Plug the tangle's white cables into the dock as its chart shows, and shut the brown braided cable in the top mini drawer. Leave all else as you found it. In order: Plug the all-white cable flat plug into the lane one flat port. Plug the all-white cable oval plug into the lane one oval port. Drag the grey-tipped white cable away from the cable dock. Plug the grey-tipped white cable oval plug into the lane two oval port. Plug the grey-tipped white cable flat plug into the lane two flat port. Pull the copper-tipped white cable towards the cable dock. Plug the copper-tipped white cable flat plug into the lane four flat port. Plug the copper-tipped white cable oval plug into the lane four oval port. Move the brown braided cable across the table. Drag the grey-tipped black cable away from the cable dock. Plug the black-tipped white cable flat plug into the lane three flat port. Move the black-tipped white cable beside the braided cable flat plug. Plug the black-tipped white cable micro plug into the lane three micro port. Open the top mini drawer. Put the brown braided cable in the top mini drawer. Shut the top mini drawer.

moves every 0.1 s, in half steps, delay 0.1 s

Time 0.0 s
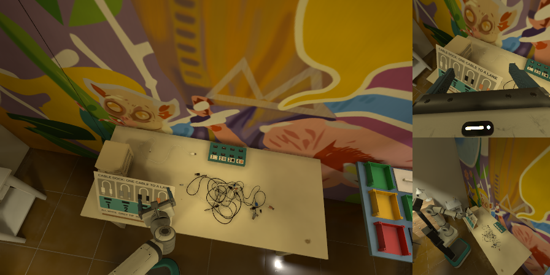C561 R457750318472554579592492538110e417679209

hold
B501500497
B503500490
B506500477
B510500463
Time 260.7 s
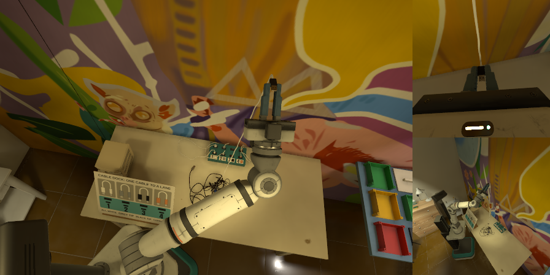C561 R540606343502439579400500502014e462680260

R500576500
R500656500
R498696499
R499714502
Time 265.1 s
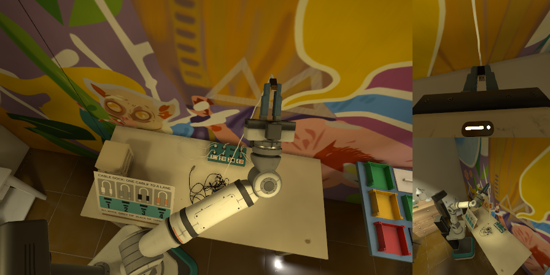C561 R540606343502439579400500502014e462680260

hold
hold
hold
hold
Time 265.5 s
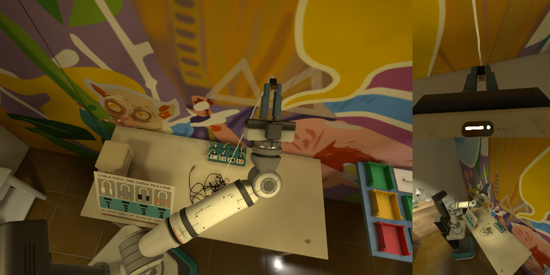C561 R541606343502439579400500502014e462680260

hold
R515588492
R531678483
R542718474
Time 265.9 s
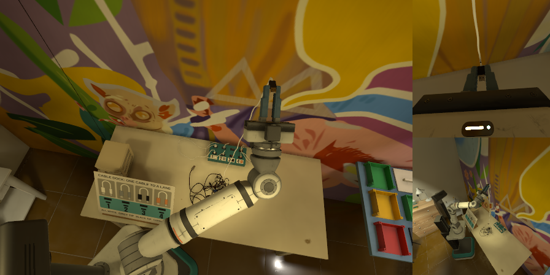C561 R542613342502439579400500503014e461680259

R547720473
R542654476
R534556480
R527436484
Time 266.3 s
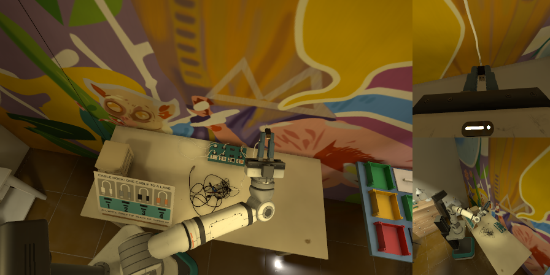C561 R551655337502438578400500503014e463680258

R523342487
R521302488
R515324488
R511360493
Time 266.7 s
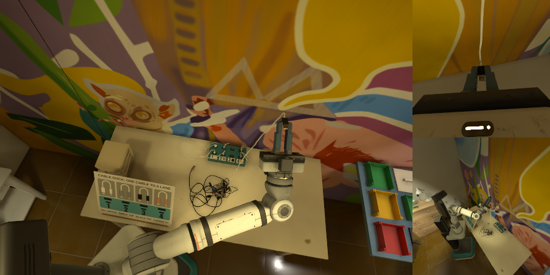C561 R556629334501439579400501502014e469681259

R508376496
R501398498
R493446502
R482502509
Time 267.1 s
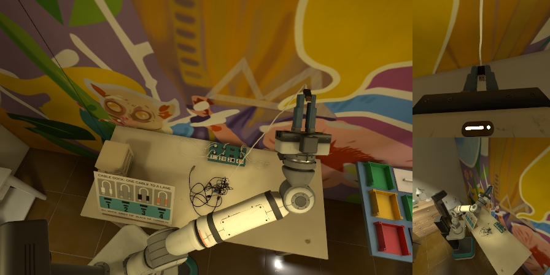C561 R558602333502439580400500502014e480685263

R473562512
R470602515
R472620516
R473626518
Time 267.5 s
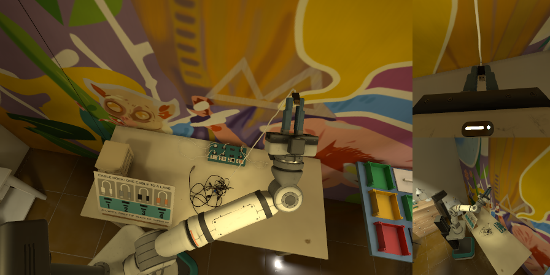C561 R553612336502438578400500503014e469682260

R465660524
R455696527
R456660525
R468574519
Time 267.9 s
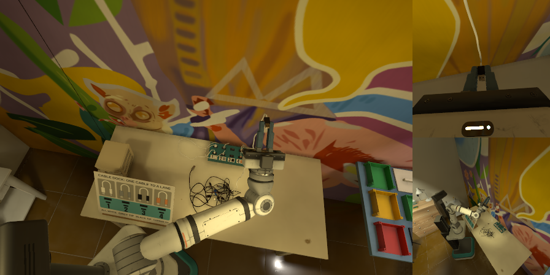C561 R545647340503438578400500503014e458679257

R484454511
R496340505
R499280502
R501294498
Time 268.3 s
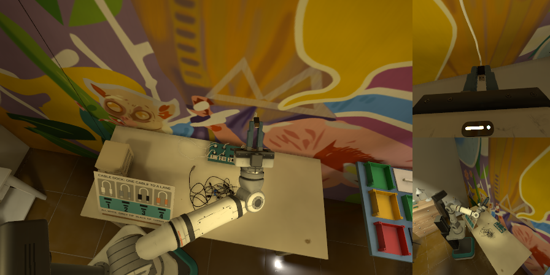C561 R541641343501439579400500502014e456679257

R501324496
R503356497
R503442499
R501526498
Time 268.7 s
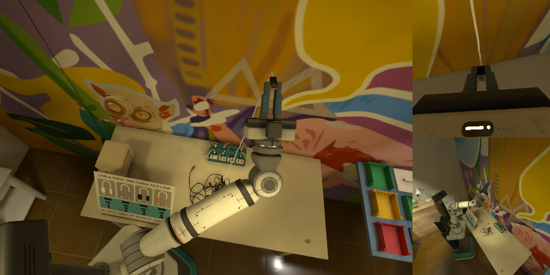C561 R540602343501439579400500502014e465681261

R499538497
R498514499
hold
R502500501
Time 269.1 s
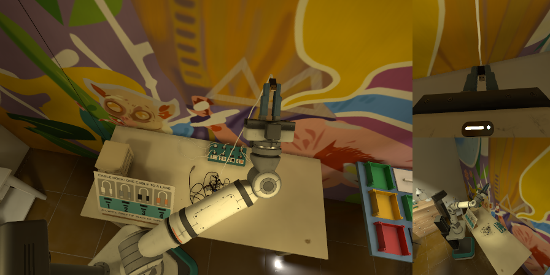C561 R540606343502438579400500502014e462680260

hold
hold
hold
hold
